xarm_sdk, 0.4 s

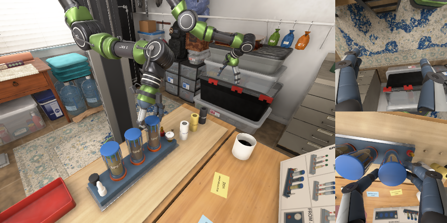R 621 -63 1021, -1 1 -100, -43 90 1, 47, tips 0 -31 144, 12 33 146, -12 33 146. L 442 593 970, 0 0 -100, -100 0 0, 126, tips 0 75 145, 12 -74 147, -12 -74 147. Base. Camera 1014 -248 1383, -68 44 -59, 55 84 -1
right.set_servo_cartesian([620.9, -63.2, 1020.9, 179.4, -0.2, -154.4])
right.set_gripper_position(316)
right.move_thumb(0.0, -30.8, 144.4)
right.move_index(11.5, 33.1, 146.2)
right.move_middle(-11.5, 33.3, 146.5)
left.set_servo_cartesian([441.8, 593.1, 969.9, 179.9, -0.1, -90.0])
left.set_gripper_position(850)
left.move_thumb(0.0, 75.2, 145.4)
left.move_index(11.5, -74.1, 146.5)
left.move_middle(-11.5, -74.1, 146.5)
base.move(0.0, 0.0, 0.0)

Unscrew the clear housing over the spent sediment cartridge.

right.set_servo_cartesian([621.1, -61.6, 1021.6, 179.6, 0.2, -101.2])
right.set_gripper_position(217)
right.move_thumb(0.0, -8.4, 137.4)
right.move_index(11.5, 12.5, 141.2)
right.move_middle(-11.5, 13.1, 142.0)
left.set_servo_cartesian([441.8, 593.3, 969.9, 179.9, -0.1, -90.0])
